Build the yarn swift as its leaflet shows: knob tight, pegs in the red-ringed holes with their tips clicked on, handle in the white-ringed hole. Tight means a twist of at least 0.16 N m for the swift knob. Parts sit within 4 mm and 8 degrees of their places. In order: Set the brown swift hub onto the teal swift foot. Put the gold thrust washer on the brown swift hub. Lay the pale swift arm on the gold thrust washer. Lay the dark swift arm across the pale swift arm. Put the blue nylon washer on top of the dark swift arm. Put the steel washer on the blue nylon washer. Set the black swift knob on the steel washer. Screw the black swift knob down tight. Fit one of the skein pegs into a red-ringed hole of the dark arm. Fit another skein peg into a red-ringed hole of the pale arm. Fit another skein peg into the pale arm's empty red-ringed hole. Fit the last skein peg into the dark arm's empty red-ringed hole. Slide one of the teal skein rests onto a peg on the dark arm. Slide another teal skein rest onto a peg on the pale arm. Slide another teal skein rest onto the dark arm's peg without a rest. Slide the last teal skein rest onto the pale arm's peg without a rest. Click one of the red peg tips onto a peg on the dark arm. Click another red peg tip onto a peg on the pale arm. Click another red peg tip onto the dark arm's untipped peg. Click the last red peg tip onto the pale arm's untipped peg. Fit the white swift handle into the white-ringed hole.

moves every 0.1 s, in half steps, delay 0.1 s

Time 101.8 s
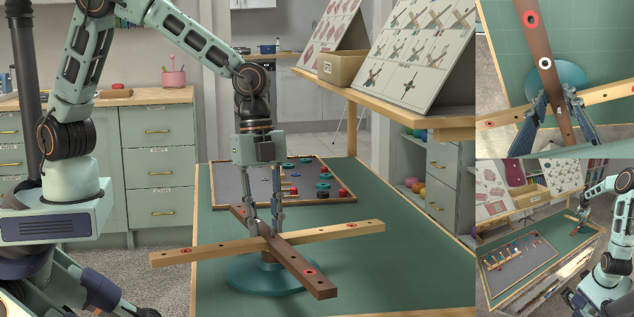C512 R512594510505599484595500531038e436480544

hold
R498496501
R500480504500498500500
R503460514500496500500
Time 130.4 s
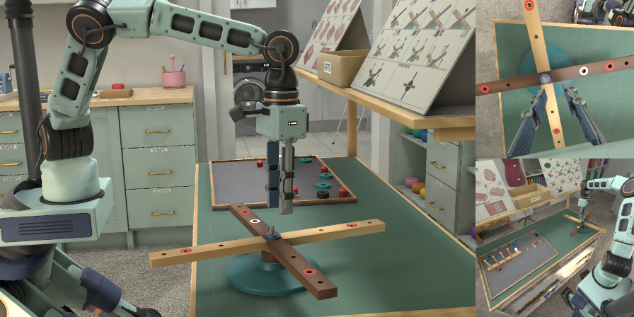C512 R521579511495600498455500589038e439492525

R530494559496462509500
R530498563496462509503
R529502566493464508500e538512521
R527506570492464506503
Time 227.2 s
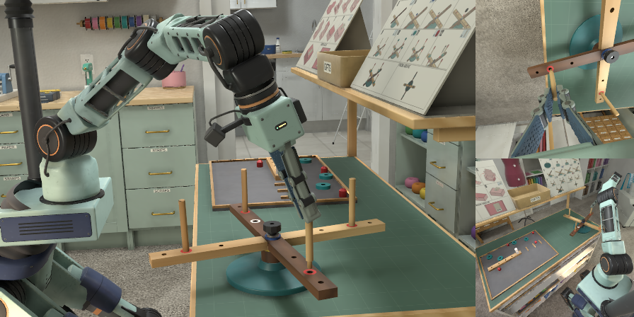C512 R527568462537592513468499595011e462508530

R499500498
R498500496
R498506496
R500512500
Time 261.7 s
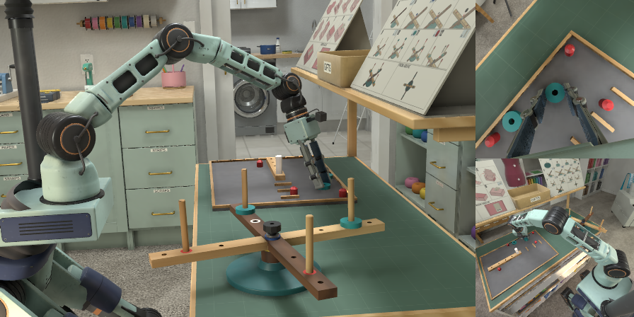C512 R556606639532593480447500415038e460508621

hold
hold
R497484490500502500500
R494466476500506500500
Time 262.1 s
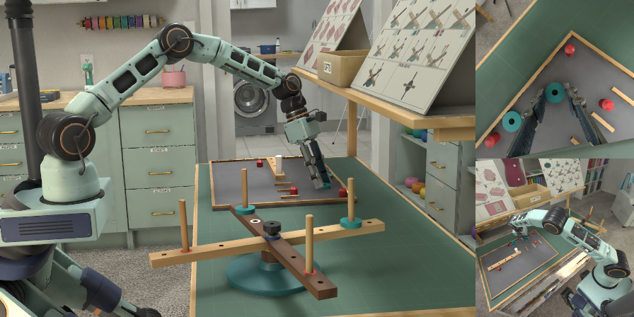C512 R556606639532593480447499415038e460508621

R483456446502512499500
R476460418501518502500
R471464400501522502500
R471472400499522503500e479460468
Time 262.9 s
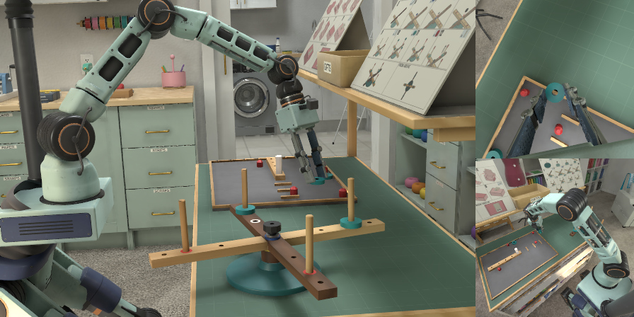C512 R547592602525593474427501432038e451491609

R478478395499522503500
R479478396500522500500
R479476392500522500500
R479476394498520501500
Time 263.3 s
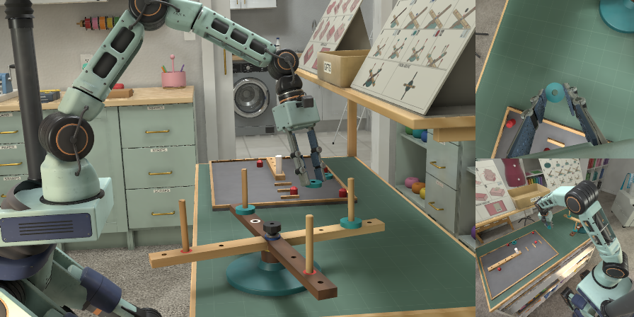C512 R542588580520594471417500445038e449486600

R482476395498520501500e499490471
R481476393498520501500e502492472
R484476394500520500500e502494470
R485476395500520500500
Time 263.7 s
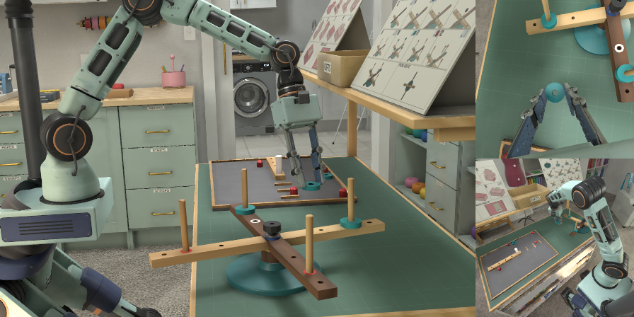C512 R538582554514594468409500459038e449483591

R485476395498520501500
R487476395497520499500
R487476395497520499500
R485478395500520500500
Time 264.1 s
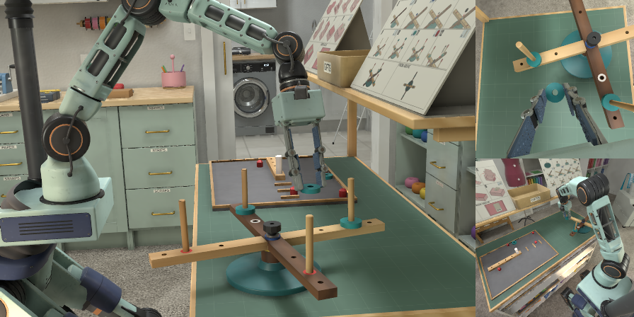C512 R536577534510593466404500472038e450483585

R486476393498520501500
R487478395497520499500e523516466
R487478396497520499500e525520465
R487476392497520499500e527522457
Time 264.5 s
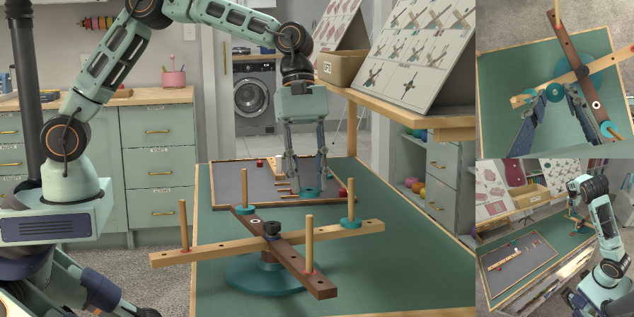C512 R533572511504593464401500487038e455485577

R487476390497520499500e529526451
R488478394497518499500e529528447
R489478395497518499500e532534439
R490478397497518499500e530538435
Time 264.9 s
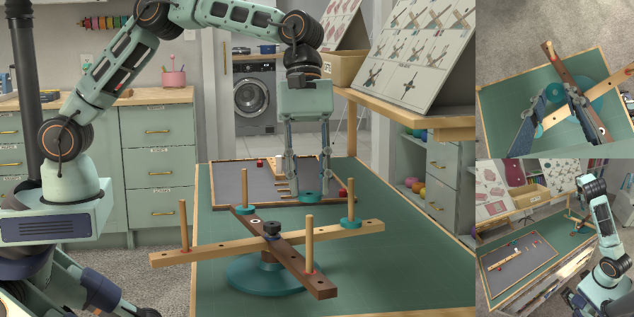C512 R531567488499593463400500502038e461491567

R491484417499516498500e523536443
R496488444499510498500
R498492470
R500498491498502501500
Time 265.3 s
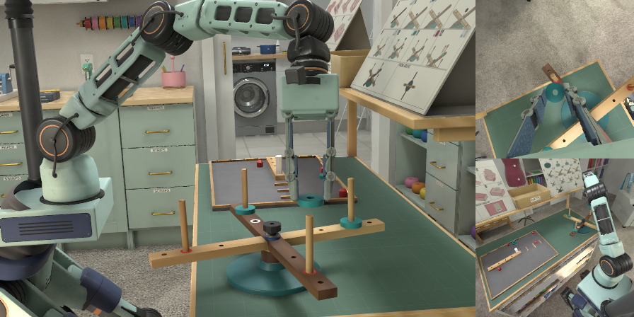C512 R530564471496593463401500512038e466499555

hold
hold
R497500490
R495502478
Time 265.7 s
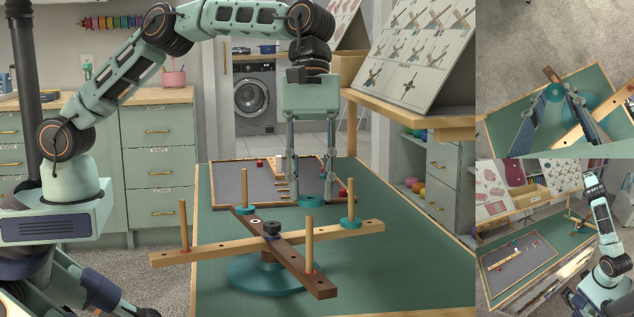C512 R530564471495592462401500512038e466499554

R495502473
R496502475
R494502474
R494502476
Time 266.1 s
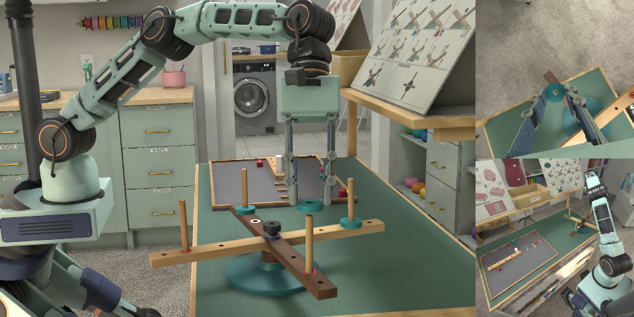C512 R529564465495593462401500512038e467501550

R497502486
R500502496
R500508500
R500512500
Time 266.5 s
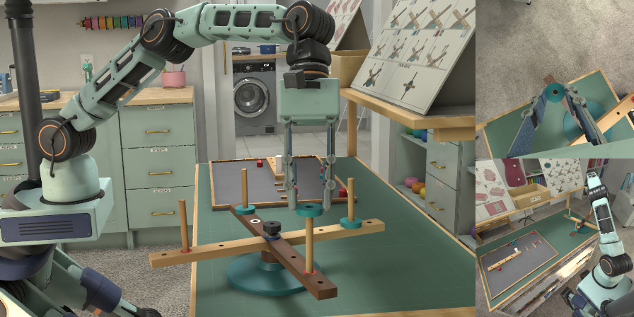C512 R528565463495593462401500512038e467503548

R500518500
R500520500
R500518500
R500512500
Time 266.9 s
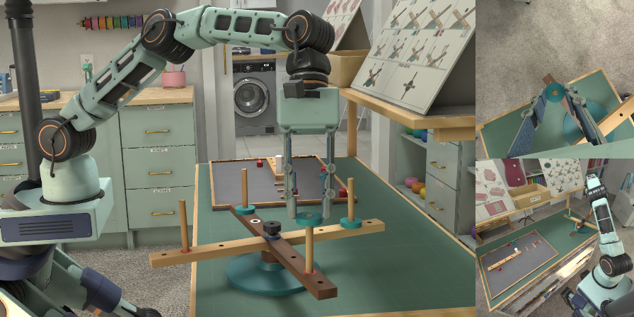C512 R528569463495592462401500512038e467503548

R500508500
hold
R501500502
hold
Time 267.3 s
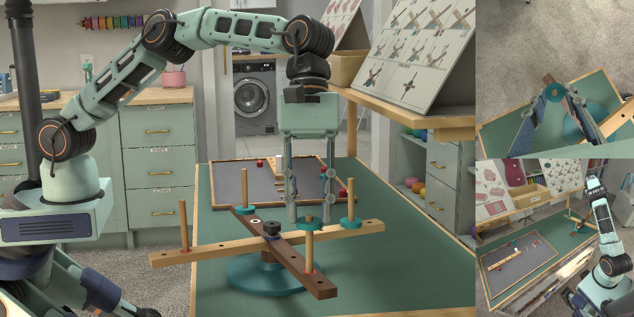C512 R528570463495592462401500512038e467503548

hold
hold
R500524500
R498548501
R500558500
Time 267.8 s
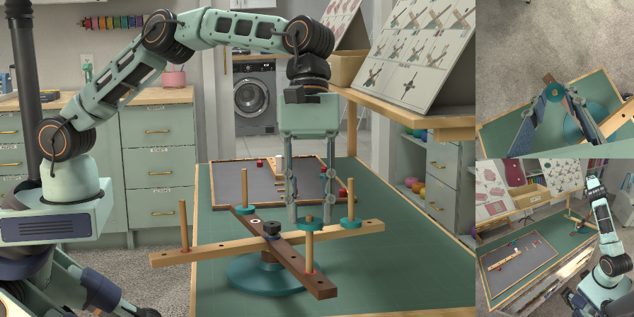C512 R528574463495593462401500512038e468503549

R498552501
R497548499
R498544501
R500536500e511512503
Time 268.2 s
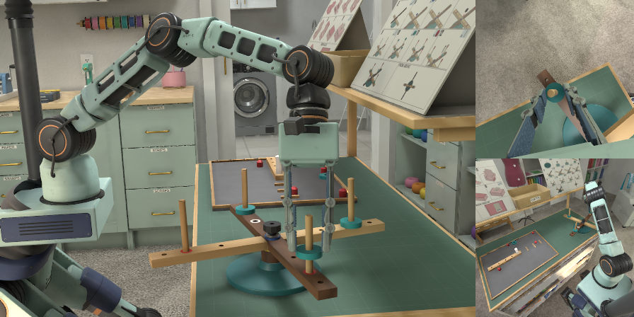C512 R528584463495592462401500512038e469505549

R500528500e508510503
R500514500e504504500
R500504500e502502499
hold
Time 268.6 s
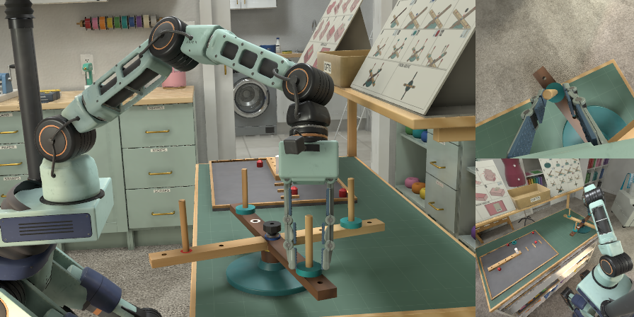C512 R528590463495592462401500512038e471507550

hold
R500500500
R500500500500500500517
hold
hold
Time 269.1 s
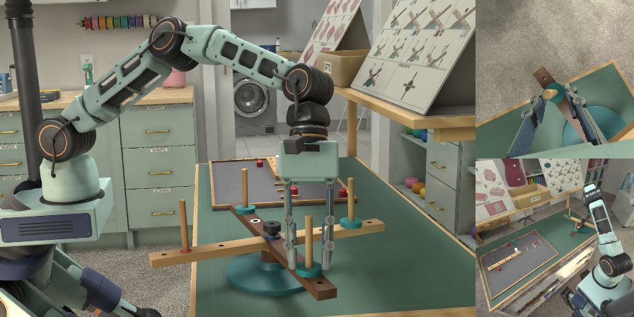C512 R528590463495592462401500512038e471507550

hold
R501498502
R502484513500496500500
R501468529498490501500
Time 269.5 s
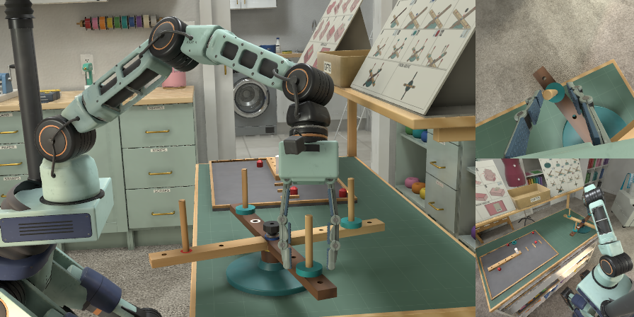C512 R528589463495593462401500512055e470506550

R503456559496480500500
R505452585494474501500
R509456601493470499500
R510464603493468499500e453440576
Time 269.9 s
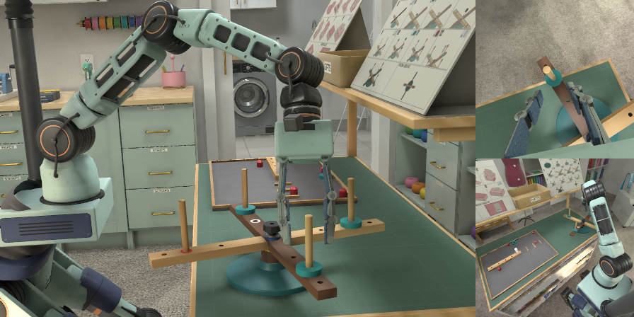C512 R529581475500591459400500499055e465496560

R508472604494468501500
R510476607494470501500
R511482605495472498500
R513486608495470498500
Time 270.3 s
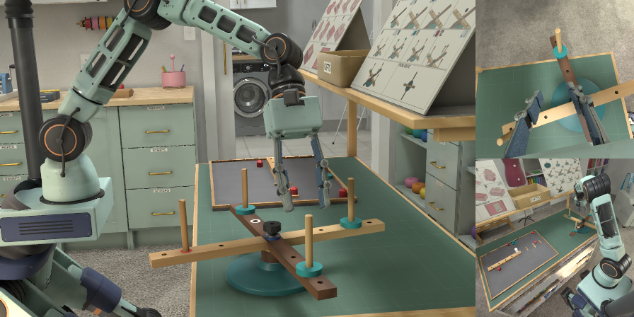C512 R530575497511589456403500476055e454484575

R513492605496472500500
R517498608496472500500
R516502606496474497500e465486536
R517506608496474497500e469488536
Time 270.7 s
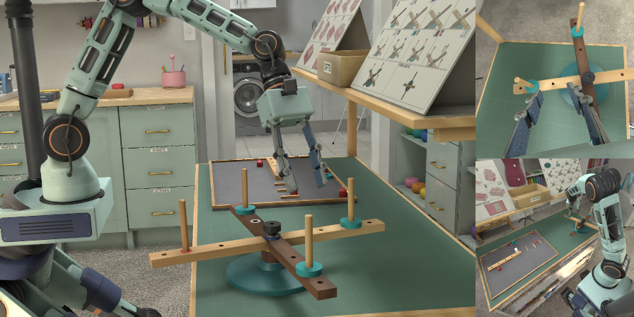C512 R533573521522587455411500455055e443478583

R518510605496474497500e475492531
R521514606496474497497
R520518604496476497500
R521520608498476496500
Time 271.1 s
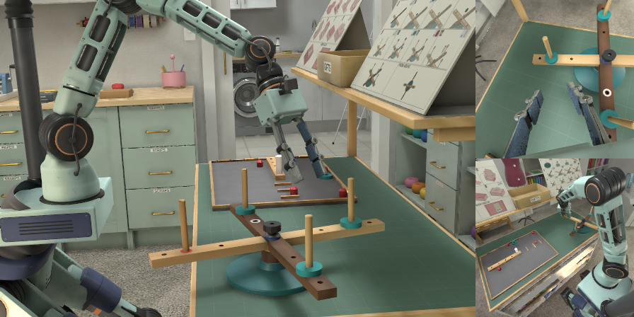C512 R536575544533585458421500438054e437476590

R522520605499476498500
R521520604497476499500
R521522604498476496500
R523522607498476496500e500514540
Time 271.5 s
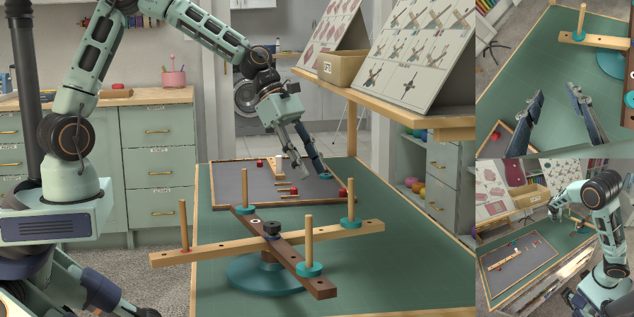C512 R540579567541583463434499425052e436477597

R523520603498476496500
R525520606498476496500
R524518604498476496500
R525518606499476494500
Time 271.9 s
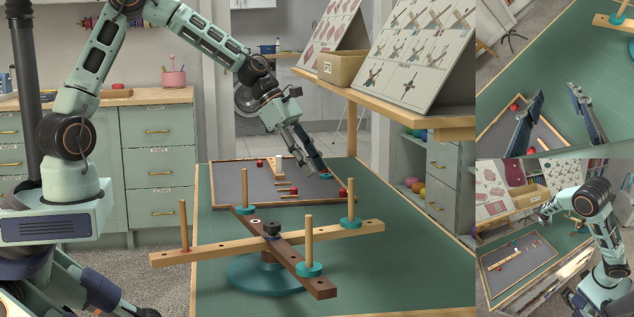C512 R546584593551581470450500413052e437481607

R524518604499476494500
R525516606500474496500
R524518604498474496500
R524520604500474496500e509526540
